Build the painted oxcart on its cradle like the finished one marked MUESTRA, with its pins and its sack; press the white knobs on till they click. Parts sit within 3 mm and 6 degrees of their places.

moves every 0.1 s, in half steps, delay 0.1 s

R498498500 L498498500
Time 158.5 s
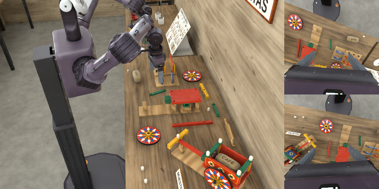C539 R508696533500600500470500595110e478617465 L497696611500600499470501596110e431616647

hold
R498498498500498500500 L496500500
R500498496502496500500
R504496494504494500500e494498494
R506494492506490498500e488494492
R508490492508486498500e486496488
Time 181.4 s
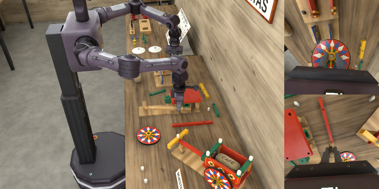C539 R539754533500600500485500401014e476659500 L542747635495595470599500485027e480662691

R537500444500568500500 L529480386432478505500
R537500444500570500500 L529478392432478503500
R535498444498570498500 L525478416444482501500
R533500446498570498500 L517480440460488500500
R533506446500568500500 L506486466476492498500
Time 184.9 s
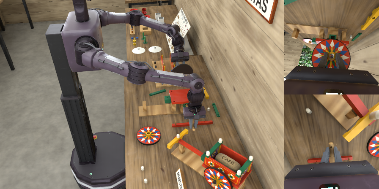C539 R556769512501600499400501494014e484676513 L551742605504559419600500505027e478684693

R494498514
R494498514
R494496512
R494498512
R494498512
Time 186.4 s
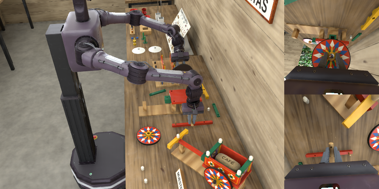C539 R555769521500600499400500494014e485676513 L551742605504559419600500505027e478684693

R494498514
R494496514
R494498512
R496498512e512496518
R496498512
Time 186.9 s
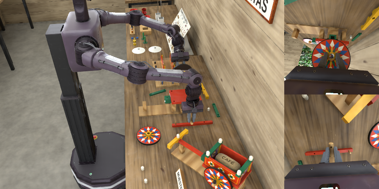C539 R555769524500600500400500495014e485675513 L551742605504559419600500505027e478684693

R496496508500498500500
hold
hold
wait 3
R496498500
hold
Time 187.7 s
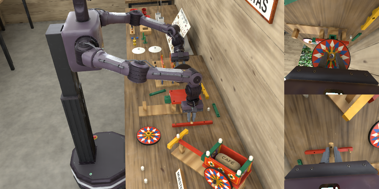C539 R555769525500600500400500494014e485675514 L551742606504559419600500505027e478684693

R496498502
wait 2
R496498514
R494498528
R494496536
R494496536
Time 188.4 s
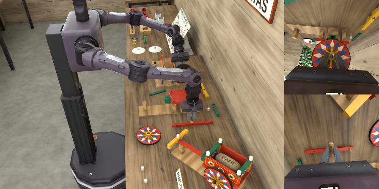C539 R555769527500600500400500494014e485675514 L551742605504559419600500505027e478684693

R494498538
R494498538
R494498538
R494498538
R494498538
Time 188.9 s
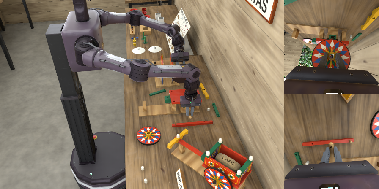C539 R554769537500600500400500494014e487675517 L551742606504559419600500505027e478684693

R494498538
R494498538
R496498538
R496498536
R494496532e510494526
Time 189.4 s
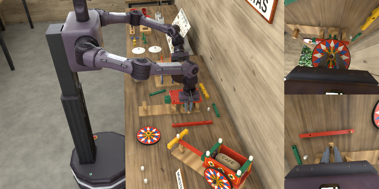C539 R554769548500600500400500494014e488676521 L551742606504559419600500505027e478684693

R494498522e510492522
R496498512e508496520
R496498504
hold
hold
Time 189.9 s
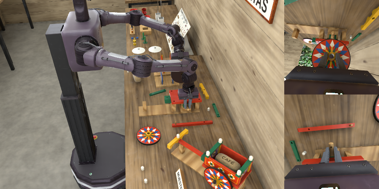C539 R554769553500600500400500494014e489674524 L551741606504559419600500505027e478683693

hold
hold
hold
R496498498
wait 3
L496522500
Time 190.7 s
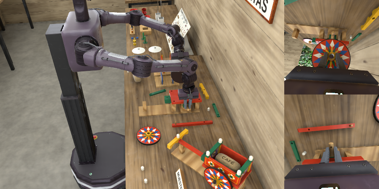C539 R554769553500600500400500494014e489674524 L551742606504559419600500505027e478684693

L496550500
L498584502
L500604502500498500500
L498592502
L496566502500498498500
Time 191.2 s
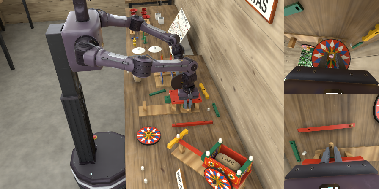C539 R554769553500600500400500494014e489674524 L551764606504559419600501506027e479692685

L496534502
L496516502
hold
hold
hold
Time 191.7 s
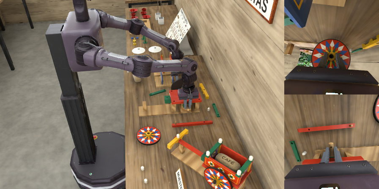C539 R554769553500600500400500494014e489674524 L551769606505559419600500506027e478695683

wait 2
L494496500
L494496498
L494498494
L496498492
L496496492
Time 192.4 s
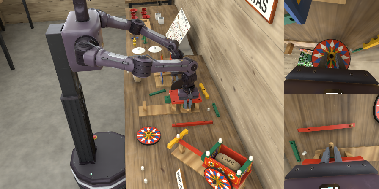C539 R554769553500600500400500494014e489674524 L551769605505559419600500506027e479695682

L496496492
L496498492
L496496492
hold
hold
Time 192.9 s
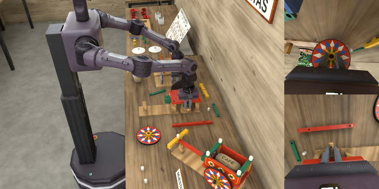C539 R554769553500600500400500494014e489674524 L551769603505559419600500506027e479695681

hold
L496498490
L498498480
L498498474
L498496474
L496496472500500500500
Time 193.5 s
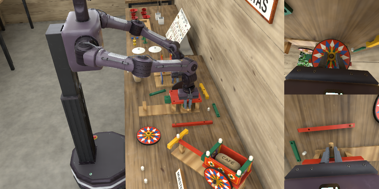C539 R554769552500600500400500494014e489674524 L552769598505559419600500506027e480695677

L496496476
L498498484
L498498492
hold
hold
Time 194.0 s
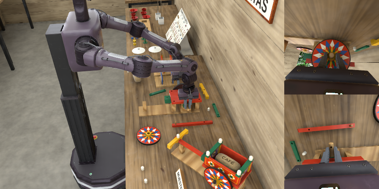C539 R554769552500600500400500494014e489674524 L552769593505559419600500506027e481696674

R496498502500500500515 L496496502500500500516
hold
hold
hold
hold
hold
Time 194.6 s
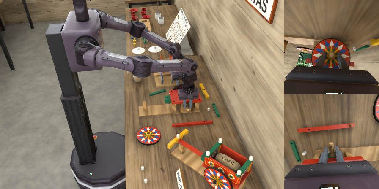C539 R554769553500600500400500494029e489674524 L552769593505559419600500506043e481695674

R496494500 L494498504
R496478502 L494488518
R496458500e506474504 L492474538
R490438498498498500500e500454496 L483452562e491476568
R476436490494496498500e496442486 L473436580e479468590
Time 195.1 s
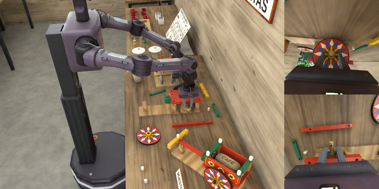C539 R554765552500600500400500494029e489671523 L552766597505559419600500506043e480694679

R444470471484488498500e486446470 L467434594e471468590
R413510449474480498519e477468456 L463444600e463470584
R399528437470476498500e473488450 L459462604
R401530437472476496500e475498456 L459478608
R403530439472476494500 L459492612
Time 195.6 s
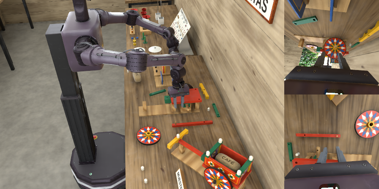C539 R537760542504598483402501480031e483660511 L543752622506559420600499507043e470686705

R403530441472476492500 L459498612
R405528441472476490500 L459500610
R405526441472476490500 L463500604
R409526443472478490500e488510486 L469500578
R415524447476478490500 L479498552
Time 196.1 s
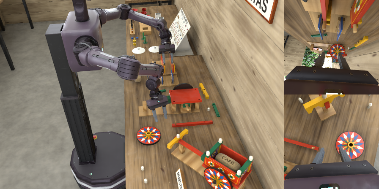C539 R508769524521589459410501456048e475662498 L532751655505559419600500506043e454681721

R436518459482482490500 L488500528
R456512471488490492500 L496500512
R474508484492494496500
R488504494 L498498500
R494500498
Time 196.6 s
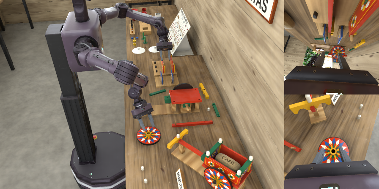C539 R496773516532581451416500445048e474665497 L530751660505559419600500506043e453681722

hold
hold
hold
hold
R500500500 L498498498
R502500500 L498500496
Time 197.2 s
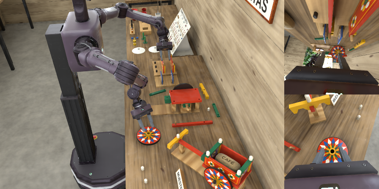C539 R495773516532581451416500446048e474665497 L530751661505559419600500506043e453681722

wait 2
L498498498
hold
R498502498
R496518498e500518498
R494534498e498534496
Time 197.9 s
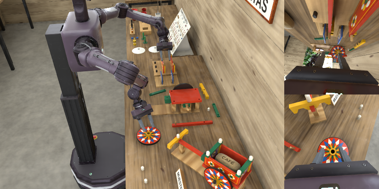C539 R496774516532581451416500446048e474665497 L530751660505559419600500506043e453681722

R496540498e494540496
R498538498e492538494
R498526500e494528496
R498512500500500500460e494518496
R498502500500500500460
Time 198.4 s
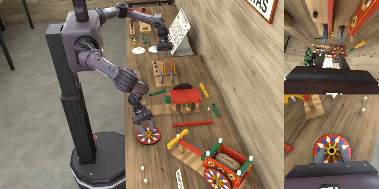C539 R495783515532581450416500446048e472675496 L530751660505559419600500506043e453681722

R496498500500500500460
hold
hold
R500500500500500500463
hold
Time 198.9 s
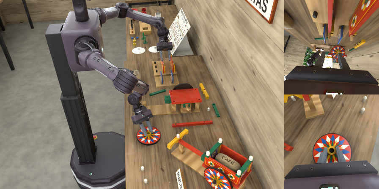C539 R495783516532581450416500446027e472675495 L530751660505559419600500506043e453680722

hold
R498496500
R498482500
R498466506504500500500
R498454540516506508500
R495448578530512518500
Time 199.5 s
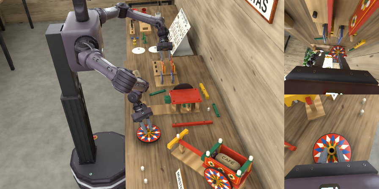C539 R495779517531583453416500446027e470674494 L530751660505559419600500506043e453680722

R497448598540514522500
R499448606544516523500
R499446608544516523500e500474500 Le506500496
R497444608546516523500e502478502
R499446604544514519500e496486496
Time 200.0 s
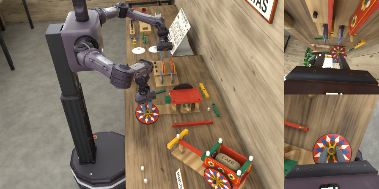C539 R495764545507599485409500459027e469666492 L530751660505559419600500506043e453680722

R499450594540514514500e498490498
R497460572532510512500
R499472548522508508500
R498486526512504504500
R498494512506502502500
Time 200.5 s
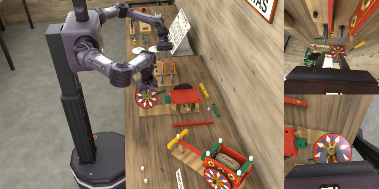C539 R495754564495599513405500468027e468664491 L530751660505559419600500506043e453680722

R498498504
hold
hold
R498498500 B501497500
B504489500
B508477500
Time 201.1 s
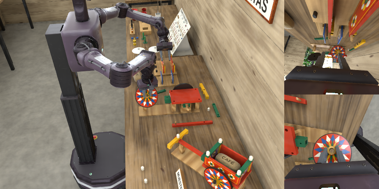C539 R495754565495599514405500469027e468664491 L530751660505559419600500506043e453680722

B512465500
B515454499
R500502490502500500500 B518447499
B520443499
B520442499
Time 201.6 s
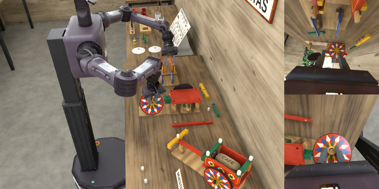C539 R504754541495599515405500469027e478664464 L540751636505559419600500506043e464680695

B520443499
R496496504 L496498504 B518447500
B516454500
B513463499
B509473499
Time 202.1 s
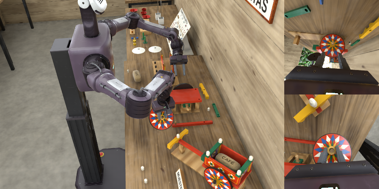C539 R516754512495599515405500469027e489664437 L551751607505559420600500506043e475680669

B505485500
L494498508498498500500
hold
L498500504
hold
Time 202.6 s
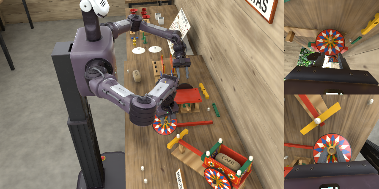C539 R518754508495599515405500469027e490664434 L553751603505558419600500506043e476680665

hold
hold
hold
L496498500
hold
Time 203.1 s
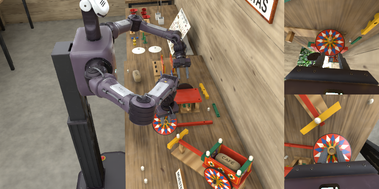C539 R518754507495599515405500469027e490664434 L554751602505559419600500506043e477681665

hold
R514494512510502502500 L492520504
R532488528520506506500 L488540510
R555482551534512510500 L486548512
R575474571546516511500 L488546512
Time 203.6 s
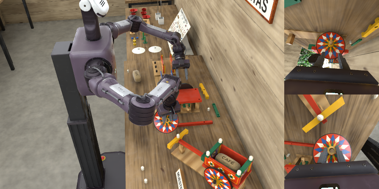C539 R523752512492596525404500472027e491666434 L552757604505559419600500506043e476683664

R585470577554518511500 L492530508
R587468577556518509500 L494512502
R585466575554518507500 L494502500
R579468569550516505500e520534524
R561474551540512502500e520530522
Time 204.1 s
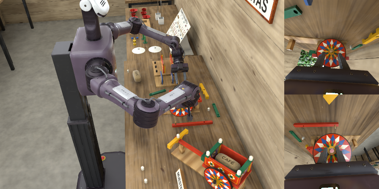C539 R544745531491576565401500486027e494673438 L551762606505559419600500506043e476685664

R540482532526510500500e510522514 L498498500
R520488518514506500500
R506494508508502500500
hold
R498498500
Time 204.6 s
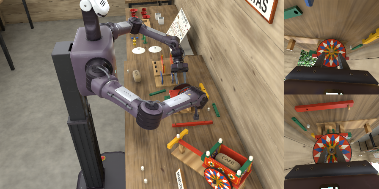C539 R554741540495559581400500493027e496677441 L551762606505559419600500506043e476685664

hold
hold
hold
hold
hold
R496498498
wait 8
L498510482
L500522466500502498500
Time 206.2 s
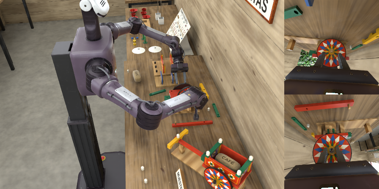C539 R554741540495559581400500493027e496677440 L551763605505559419600500506043e477685664

L500528460
L500524462
L498514474
L498504488
L498500496
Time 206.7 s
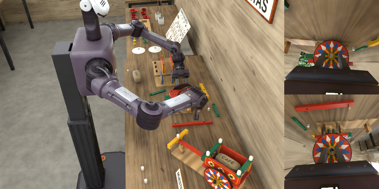C539 R555741540495559581400500493027e496677440 L551769597505559419600499505043e479689661

hold
hold
L498498500500500500460
L498498500500500500460
L496498498502500500460
L496498498502500500464
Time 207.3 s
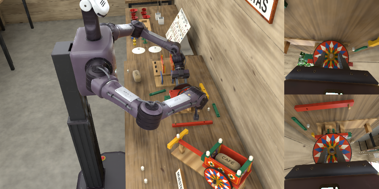C539 R554741540495559581400500493027e496677440 L552769597505559419600499506036e479689661

L498498500500500500500
hold
hold
hold
hold
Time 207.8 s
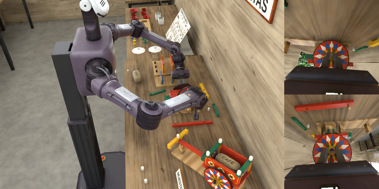C539 R554741540495559581400500493027e496677440 L551769597504559419600500505015e479689661

hold
R498522498
R498550498
R498584498500502500500
R498604496
R496594496
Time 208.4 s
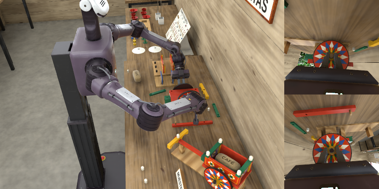C539 R554755540495559581400500494027e498685444 L551769597504559419600500505015e479689661

R498566498
R498536498
R496516498
R498504498
hold
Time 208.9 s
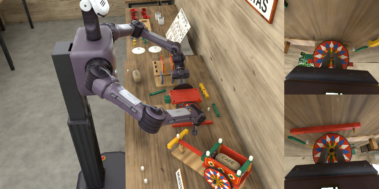C539 R554768540495559581400500494027e499689447 L551769597504559419600500505015e479689661

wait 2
R498496500
R498496502
R498498506
R496498508
R496498506
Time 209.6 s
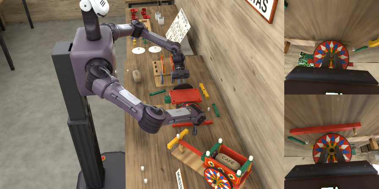C539 R555769541495559581400500494027e499689447 L551769597504559419600500505015e479689661

R498498506
R498498508
R496498508
R496498506
hold
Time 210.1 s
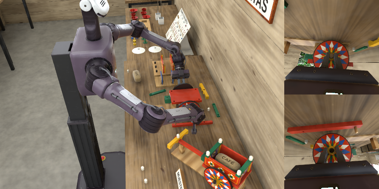C539 R554769543496559581400500494027e499690448 L551769597504559419600500505015e479689661

hold
hold
R498498510
R496498520
R496498526
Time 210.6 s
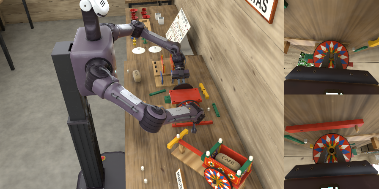C539 R554769545495559581400500494027e500690449 L551769597505559419600500505015e479689661

R496498526502502500500e512498516
R496498526e514500518
R498496524e510506518
R498498518500500500500
R498498510
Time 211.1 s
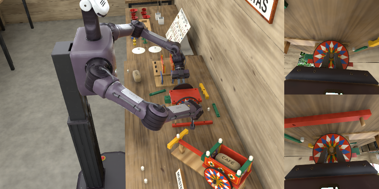C539 R554769552496559581400500495027e502691452 L551769597504559419600500505015e479689661

hold
hold
R498498498500500500515 L498498498500500500527
hold
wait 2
L496498498
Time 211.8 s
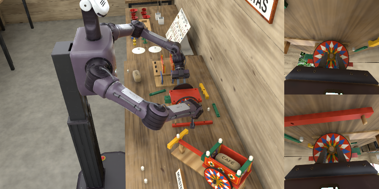C539 R554769552496559581400500495038e502691453 L552769597504559419600500505033e480689660

hold
R496496496 L498496502
R498488480 L496486518
R502478462498498500504 L494472536502500500500
R513482456492484498500 L487444550512506500500
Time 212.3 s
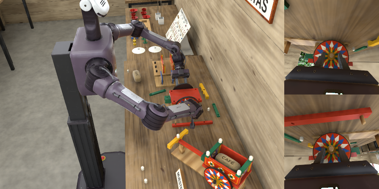C539 R554768551496559581400500495042e502690452 L551768598504559419600500505042e479688661

R522492462482468496514 L477426560522512500500
R520500472474454494500 L467444588528514500500
R512504480468444492516 L455474611530516498490
R508504484466440488500 L449490623530518498500
R508500484468440482500 L445494625530518498500e488458510
